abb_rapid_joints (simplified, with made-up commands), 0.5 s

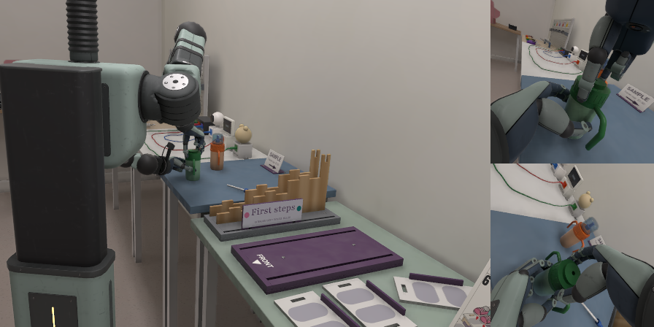R joints 123 -2 25 95 45 3 34, 572 -163 98, 1 0 -100, 83 -56 0, 53, tips 8 5 104, 21 70 106, 6 72 105, -8 37 46. L joints 74 -1 50 74 -23 50 -1, 567 -160 45, 37 -87 -34, -92 -39 0, 47, tips 14 -9 104, 19 -69 105, 5 -68 105, -9 -36 47. Torso joints 753. Base. Camera -948 -432 516, 96 5 -28, 7 -100 5
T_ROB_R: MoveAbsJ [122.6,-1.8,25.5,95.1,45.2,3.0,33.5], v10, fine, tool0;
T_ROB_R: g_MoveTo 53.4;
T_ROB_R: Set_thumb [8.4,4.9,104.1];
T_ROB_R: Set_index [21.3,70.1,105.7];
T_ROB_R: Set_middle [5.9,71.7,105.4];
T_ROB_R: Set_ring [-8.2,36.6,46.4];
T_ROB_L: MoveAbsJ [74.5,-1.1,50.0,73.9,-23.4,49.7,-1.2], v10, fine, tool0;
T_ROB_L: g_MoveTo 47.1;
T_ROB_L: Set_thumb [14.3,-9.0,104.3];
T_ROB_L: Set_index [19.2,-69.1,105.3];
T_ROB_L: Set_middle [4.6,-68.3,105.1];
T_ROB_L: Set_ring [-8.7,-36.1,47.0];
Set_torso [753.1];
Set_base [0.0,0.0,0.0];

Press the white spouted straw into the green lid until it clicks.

T_ROB_R: MoveAbsJ [125.4,-1.3,26.1,96.2,45.7,1.1,33.0], v40, fine, tool0;
T_ROB_R: g_MoveTo 67.7;
T_ROB_R: Set_thumb [12.1,-1.0,104.1];
T_ROB_R: Set_index [19.8,79.0,105.7];
T_ROB_R: Set_middle [5.3,79.9,105.3];
T_ROB_R: Set_ring [-8.2,34.7,53.5];
T_ROB_L: MoveAbsJ [74.4,-1.1,50.2,74.0,-23.3,50.0,-1.2], v10, fine, tool0;
T_ROB_L: g_MoveTo 31.8;
T_ROB_L: Set_thumb [16.0,-39.1,97.4];
T_ROB_L: Set_index [18.8,-54.4,103.3];
T_ROB_L: Set_middle [4.6,-54.3,101.1];
T_ROB_L: Set_ring [-8.6,-35.6,47.3];
